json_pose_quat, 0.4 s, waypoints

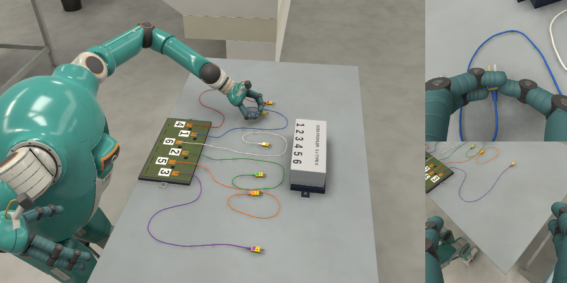R 187 -403 268, 63 43 -64, 54 -84 -3, 126, tips 0 -75 146, 12 74 147, -12 74 147. L 629 328 24, 76 -15 -63, -39 -89 -26, 1, tips 0 11 129, 12 2 126, -12 -16 132. Base. Camera 508 -937 923, -4 78 -63, 100 1 -5
{"right": {"position": [0.187, -0.403, 0.268], "rotation": [0.133, -0.872, -0.248, -0.401], "gripper": 0.126, "thumb": [0.000, -0.075, 0.146], "index": [0.012, 0.074, 0.147], "middle": [-0.012, 0.074, 0.147]}, "left": {"position": [0.629, 0.328, 0.024], "rotation": [0.031, -0.871, 0.238, -0.429], "gripper": 0.001, "thumb": [0.000, 0.011, 0.129], "index": [0.012, 0.002, 0.126], "middle": [-0.012, -0.016, 0.132]}, "base": [0.000, 0.000, 0.000]}

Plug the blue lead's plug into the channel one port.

{"right": {"position": [0.187, -0.404, 0.268]}, "left": {"position": [0.629, 0.328, 0.045], "gripper": 0.000, "thumb": [0.000, 0.005, 0.126], "index": [0.012, 0.000, 0.128], "middle": [-0.012, -0.003, 0.126]}}
